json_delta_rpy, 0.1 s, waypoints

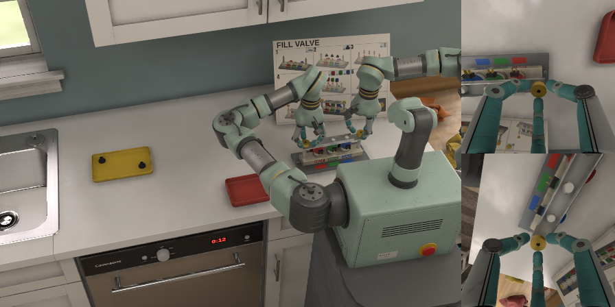R 473 -93 111, 0 0 -100, 100 0 0, 32, tips 0 -24 147, 20 12 146, -21 12 147. L 460 97 111, 0 0 -100, -52 85 0, 31, tips 0 23 146, 20 -11 146, -20 -11 146. Base. Camera -803 541 1312, 72 -11 -69, -17 -99 -2

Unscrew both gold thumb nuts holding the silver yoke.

{"right": {"position": {"x": -0.5, "y": 0.4, "z": 2.9}, "rotation": {"roll": 0.0, "pitch": 0.0, "yaw": -21.3}, "grip": 0.24, "thumb": {"thumb_x": 0.0, "thumb_y": -1.6, "thumb_z": 0.0}, "index": {"index_x": 0.7, "index_y": 0.4, "index_z": 0.0}, "middle": {"middle_x": -0.8, "middle_y": 0.6, "middle_z": 0.0}}, "left": {"position": {"x": 0.1, "y": 0.3, "z": 3.6}, "rotation": {"roll": 0.0, "pitch": 0.0, "yaw": -21.6}, "thumb": {"thumb_x": 0.0, "thumb_y": -0.4, "thumb_z": -0.3}, "index": {"index_x": 0.1, "index_y": 0.2, "index_z": 0.0}, "middle": {"middle_x": -0.8, "middle_y": -1.0, "middle_z": 0.2}}, "base": {"forward": 0.5, "left": 0.1, "turn_left": 0.1}}
